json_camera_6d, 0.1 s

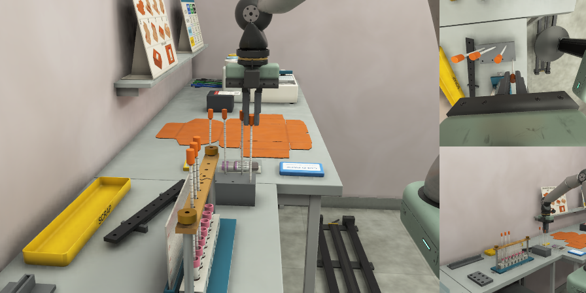R 70 -59 991, 0 95 30, 100 3 -9, 11. Camera 442, 0 -95 -30
{"arm": {"position": [0.070, -0.059, 0.991], "rotation": [0.098, -0.297, 0.950, 0.995, 0.028, -0.094], "gripper": 0.011}}

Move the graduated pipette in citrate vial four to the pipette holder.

{"arm": {"position": [0.070, -0.059, 0.991], "rotation": [0.098, -0.295, 0.950, 0.995, 0.029, -0.094], "gripper": 0.026}}
